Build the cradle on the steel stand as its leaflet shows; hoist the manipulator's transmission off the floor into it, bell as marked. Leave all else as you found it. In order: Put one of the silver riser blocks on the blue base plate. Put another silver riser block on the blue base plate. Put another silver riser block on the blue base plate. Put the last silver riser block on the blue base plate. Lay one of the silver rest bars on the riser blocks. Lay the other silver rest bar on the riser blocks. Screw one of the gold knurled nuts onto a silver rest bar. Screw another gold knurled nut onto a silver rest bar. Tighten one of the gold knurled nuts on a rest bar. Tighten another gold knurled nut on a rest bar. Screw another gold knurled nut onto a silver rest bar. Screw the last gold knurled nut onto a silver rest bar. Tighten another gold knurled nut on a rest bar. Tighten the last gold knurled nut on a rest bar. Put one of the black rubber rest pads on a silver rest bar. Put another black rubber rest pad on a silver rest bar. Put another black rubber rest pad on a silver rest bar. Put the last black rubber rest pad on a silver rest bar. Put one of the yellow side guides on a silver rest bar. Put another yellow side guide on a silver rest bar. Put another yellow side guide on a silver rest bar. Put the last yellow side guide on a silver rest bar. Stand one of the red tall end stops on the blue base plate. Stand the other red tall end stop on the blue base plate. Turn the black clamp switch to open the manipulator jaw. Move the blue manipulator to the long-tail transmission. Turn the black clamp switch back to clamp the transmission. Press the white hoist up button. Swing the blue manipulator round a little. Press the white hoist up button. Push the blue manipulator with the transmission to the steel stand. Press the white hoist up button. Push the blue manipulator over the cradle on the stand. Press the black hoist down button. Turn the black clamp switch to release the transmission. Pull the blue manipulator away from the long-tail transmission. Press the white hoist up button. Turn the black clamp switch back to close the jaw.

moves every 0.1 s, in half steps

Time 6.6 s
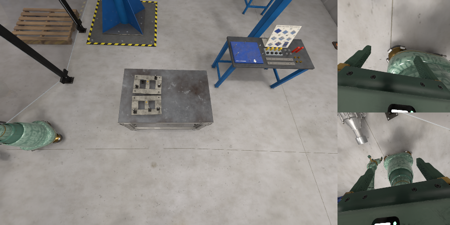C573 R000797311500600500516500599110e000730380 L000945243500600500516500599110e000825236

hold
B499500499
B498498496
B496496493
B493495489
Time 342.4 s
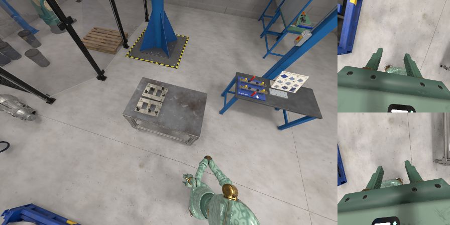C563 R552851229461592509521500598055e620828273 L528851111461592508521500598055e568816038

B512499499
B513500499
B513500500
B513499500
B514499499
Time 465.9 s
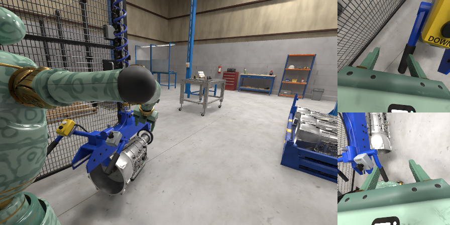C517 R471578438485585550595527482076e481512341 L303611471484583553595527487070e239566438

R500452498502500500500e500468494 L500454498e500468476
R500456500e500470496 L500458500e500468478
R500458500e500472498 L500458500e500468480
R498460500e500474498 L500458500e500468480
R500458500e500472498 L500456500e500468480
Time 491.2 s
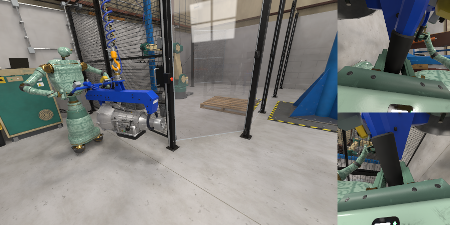C519 R211580669560527576528582449034e109545635 L255580758477541411441422479033e227533861

hold
B501500500
B503499500
R510504497 B504498500
B506498500
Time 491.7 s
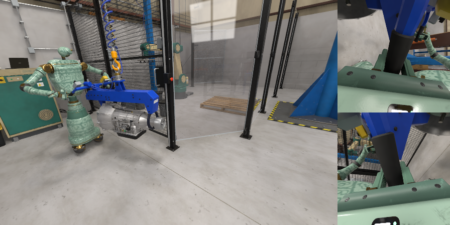C519 R212580669559526576528582450034e110546634 L255580759478541411441422479033e227532861

B507498499
B508497499
B509497499
B509497500
B509497500
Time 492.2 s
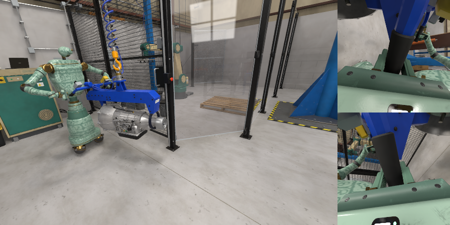C519 R215580666559526576529581450034e114546631 L258581756479541411441422479033e230532858

B510496500
B510496500
B509497500
B508498500
B507498500
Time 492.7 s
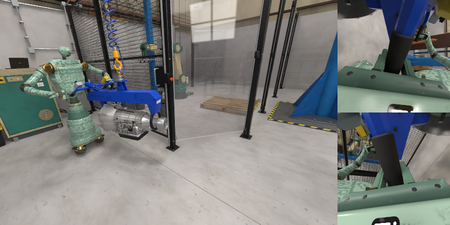C519 R219580661559527576528581449034e118546627 L263581751478541411441422479033e234532854

B507498501
B505498501
B504498500
hold
hold
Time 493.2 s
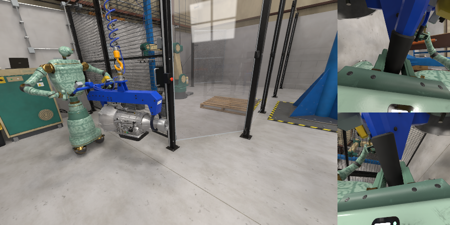C519 R222579659559527576528582450034e120545625 L266580749477541412441422479033e237532851

B501500501
B502500501
B503499500
B504498500
B506498500
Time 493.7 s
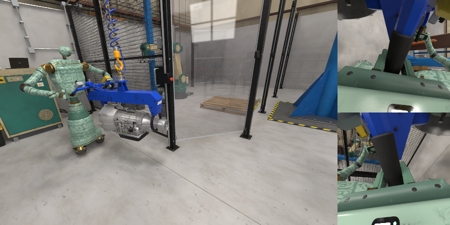C519 R222579658559526576528582450034e121545624 L266579748478541411441422479033e238532850

B508498500
B508497500
B509497500
B510497500
B510496500
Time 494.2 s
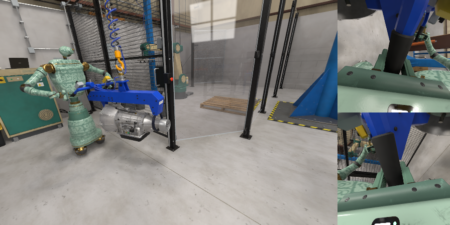C519 R226580655559526576528582450034e124546621 L269580745479540411441422479033e240532847

B509496500
B509497500
B509497500
B508497500
B507498500
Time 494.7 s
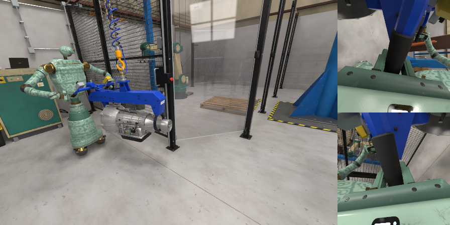C519 R230580651559526576529581449034e128546617 L273581742479540411441422479033e244532844

B506498500
B505499500
B503499500
hold
B501500500
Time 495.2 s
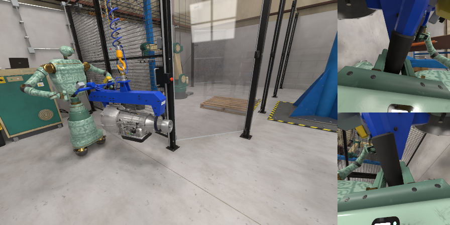C519 R232580649559526576528582450034e130546615 L275580740478541411441422479033e246532842

B502500500
B503499501
B504498501
B505498500
B506498500
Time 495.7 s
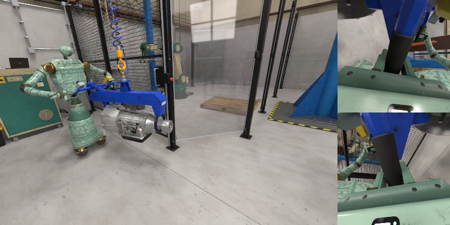C519 R233579649559526576528582450034e131545614 L276580739478541411441422479033e247532841

B508498500
B509497500
B509497500
B509497500
B509497500
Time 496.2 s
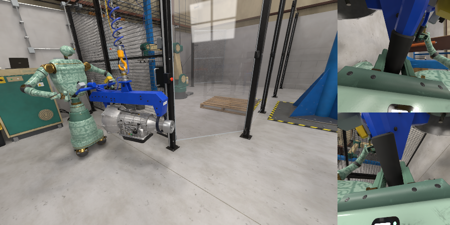C519 R236580645559526576529582450034e135546611 L280581735478540411441422479033e251532837

B509497500
B509497500
B509497500
B508497500
B506497500
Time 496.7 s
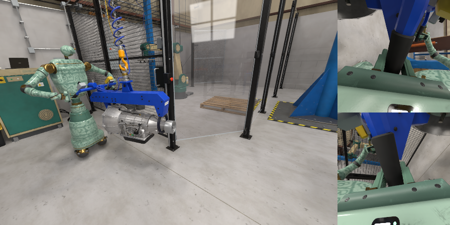C519 R240580642559526576529581449034e138546607 L283581732478540411441422479033e254532834

B505498500
B504499500
B503499500
hold
hold
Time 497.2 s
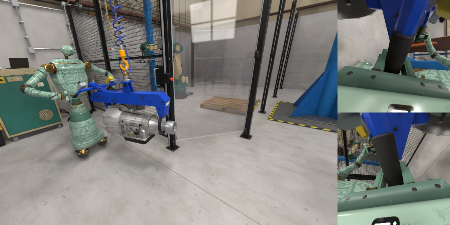C519 R242579640559526576528582450034e140545605 L285580730478541411441422479033e256532832

B502500501
B504499501
B504498500
B505498500
L506510500 B507498500
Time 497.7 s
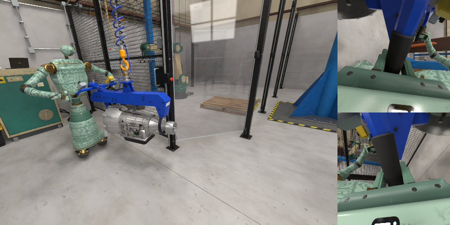C519 R243579639559526576528582450034e142545604 L286579729478541411441422478033e257532831

B509497500
B509497500
B509497500
B510497500
B510497500
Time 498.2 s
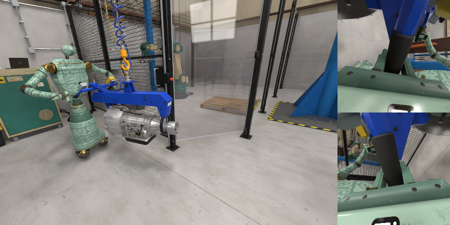C519 R247580635559526576529581450034e146546600 L290581726479540411441422479033e261532827

B509497500
B508497500
B508497500
B507497500
B506498500
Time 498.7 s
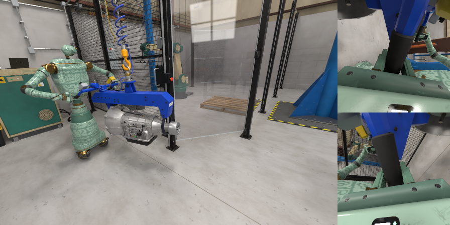C519 R250580632559526576529581449034e149546597 L293581722479540411441422479033e264532824

B505499500
B504499500
hold
hold
B501499501
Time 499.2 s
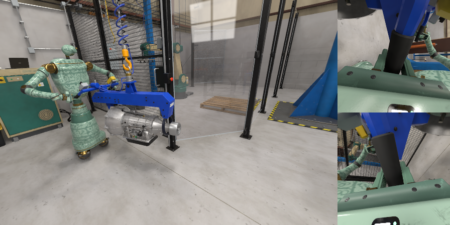C519 R252579630559526576528582450034e151545596 L295580720478541411441422479033e266532823

B502499501
B504499500
B505498500
B506498500
B508498500
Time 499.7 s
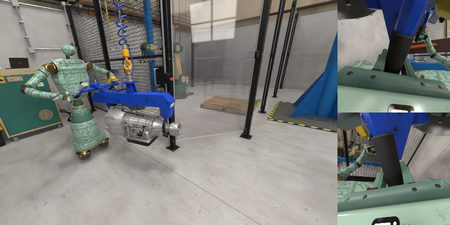C519 R253579629559526576528582450034e152545594 L296580719478541411441422478033e267532821

B509497500
B509497500
B510497500
B510496500
B509496500
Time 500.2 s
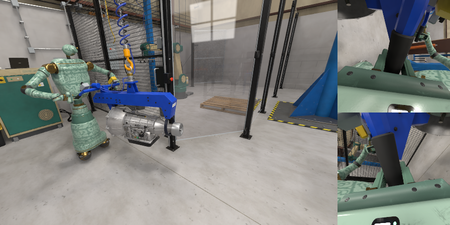C519 R258580625559526576529581450034e156546590 L301581716479540411441422479033e271532817

B509497500
B509497500
B507498500
B506498500
B506498500
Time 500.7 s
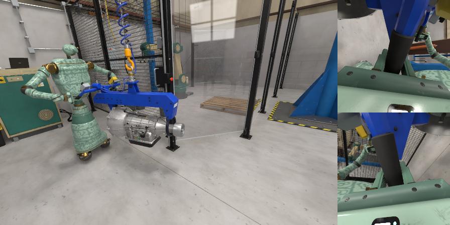C519 R261580622559526576529581450034e159546587 L304581712479540411441422479033e274532814

B504499501
B502499501
hold
B501500500
B502500500
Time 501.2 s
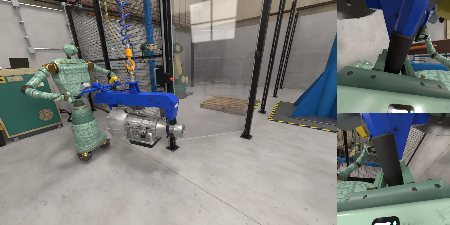C519 R262579621559526577528582450034e161545586 L305580711478541411441422478033e276532813

B503499500
B504498500
B506498500
B508498500
B508497500
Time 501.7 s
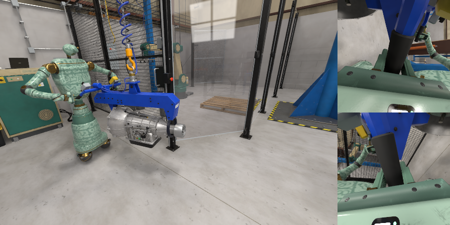C519 R264579619559526577528582450034e163545584 L307580710479541411441422478033e278532811

B509497500
B510497500
B509497500
B509497500
B510496500
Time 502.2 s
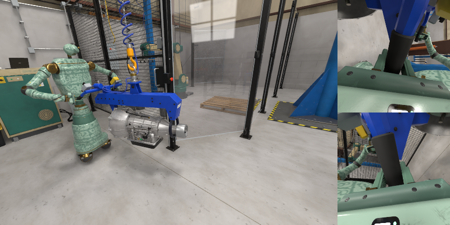C519 R268580615559526576529581450034e167546580 L311581706479540411441422479033e281532808

B509497500
B508497500
B507497500
B506498500
B505499500
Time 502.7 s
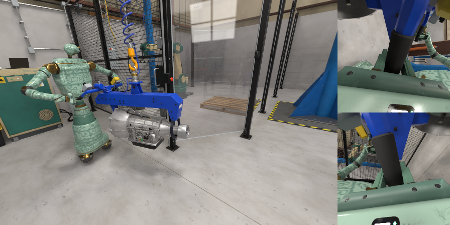C519 R271580612559527576529581450034e170546577 L314581703479541411441422479033e284532804

B503499500
hold
B501500501
B501500501
B502499500
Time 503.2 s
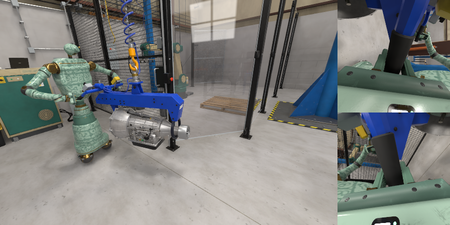C519 R273579611559526577528582450034e171545576 L316580701478541411441422478033e286532803

B504498500
B505498500
B507498500
B508498500
B508497500
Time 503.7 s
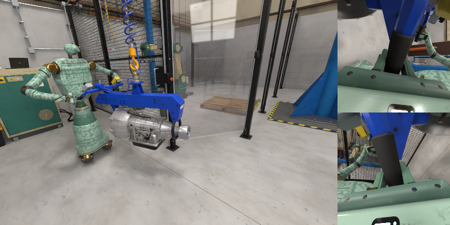C519 R274579609559526577528582450034e173545574 L317580700479541411441422478033e288532802

B509497500
B510497500
B510497500
B509497500
B509497500
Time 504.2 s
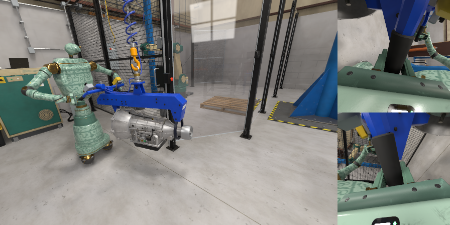C519 R279580605559526577529581450034e177546570 L321581696479540411441422479033e292532798

B508497500
B508497500
B507498500
B505498500
B504498501
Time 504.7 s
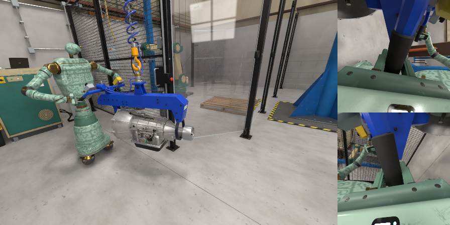C519 R282580602559526577529581450034e180546567 L324581693479541411441422478033e295532795

hold
hold
B501500500
B502500500
B503499500
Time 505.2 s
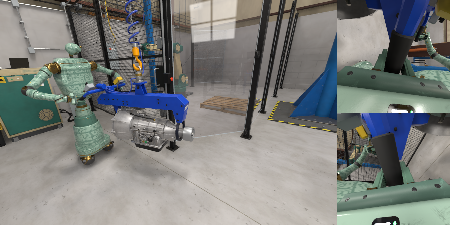C519 R283579602559526577528582450034e182545566 L326580692479541411441422478033e296532794

B505498500
B506498500
B507498500
B508497500
B509497500
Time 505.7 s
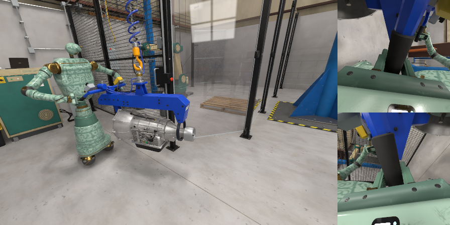C519 R285579600558526577529582450034e184545564 L327580690479541411441422478033e298532792

B510497500
B510497500
B509496500
B509496500
B509497500
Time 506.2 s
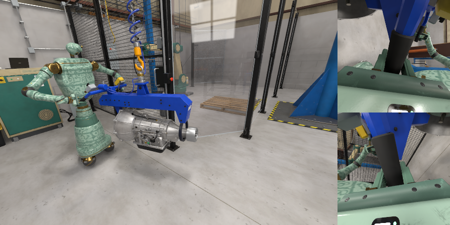C519 R290580595559526577529581450034e188546560 L332581686479540411441422479033e302532788

B508498500
B507498500
B506498500
B505498500
B503499500
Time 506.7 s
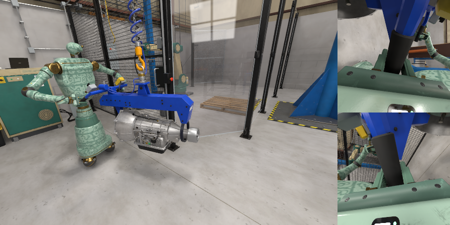C519 R292580593558526577529581450034e191546557 L334581683479541411441422478033e305532785

B502500500
hold
hold
hold
B500499501
